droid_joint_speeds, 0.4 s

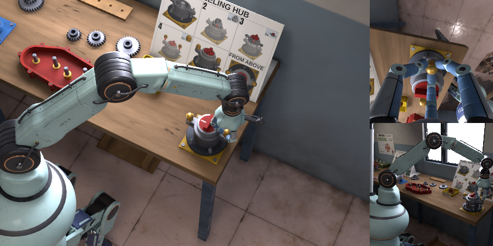R joints 46 39 72 9 62 143, 400 -434 115, 0 1 -100, -97 23 1, 17, tips 0 -15 146, 14 9 147, -15 9 146. Torso joints 180. Base. Camera -426 -791 1834, 40 25 -88, 54 -84 1

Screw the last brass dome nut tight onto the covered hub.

[0.00, -0.01, 0.00, -0.02, 0.02, -1.19, 0.78, 0.000, -0.017, 0.001, 0.021, 0.009, -0.001, -0.022, 0.009, -0.001, 0.000, 0.000, 0.000, 0.000]
